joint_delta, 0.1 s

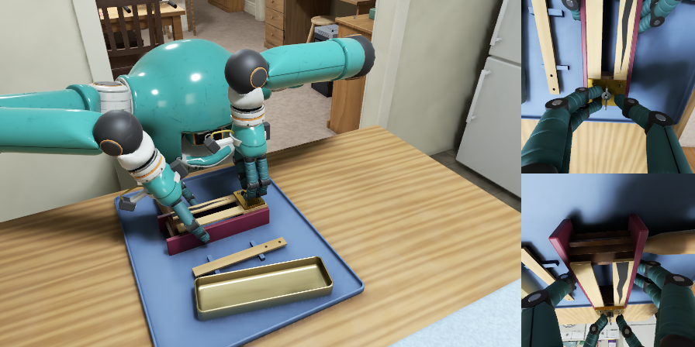R joints 135 90 -85 117 -59 69 57, 480 -164 34, 2 43 -90, -100 7 1, 72, tips 0 -49 146, 12 40 146, -12 40 146. L joints 145 38 -78 86 -69 96 -102, 487 -50 75, -1 -1 -100, -100 4 1, 16, tips 0 17 146, 12 -16 147, -12 -16 147. Torso joints 237. Base. Camera 1054 -324 531, -73 39 -56, 48 88 -1

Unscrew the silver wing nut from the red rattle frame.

R498499498501497498501485t500531495i500475495m500474495 L500500500499500500499491t500495500i500505500m500505500
